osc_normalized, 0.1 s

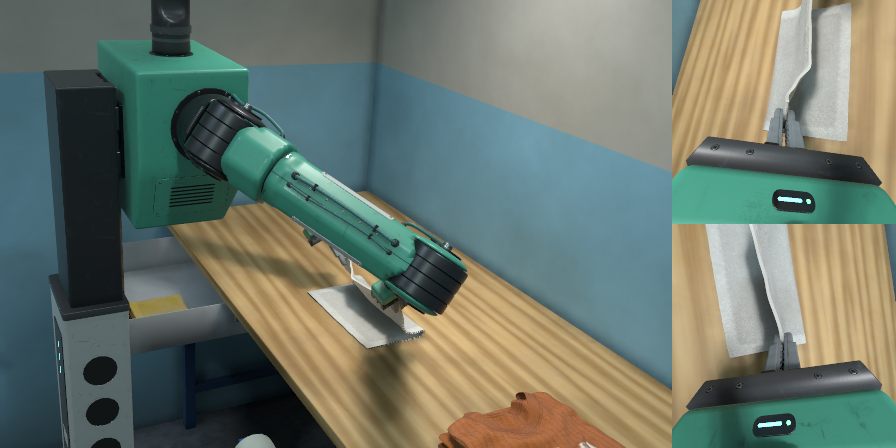R 526 -139 890, 36 46 -81, 91 1 40, 3. L 533 123 889, 33 -59 -74, -91 1 -41, 5. Base. Camera -349 -1418 1696, 45 81 -37, 89 -46 6

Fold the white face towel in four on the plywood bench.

[-0.041, 0.001, -0.031, 0.000, -0.042, 0.000, 0.99, -0.039, 0.001, -0.030, -0.007, -0.044, 0.000, 0.88, 0.000, 0.000, 0.000]
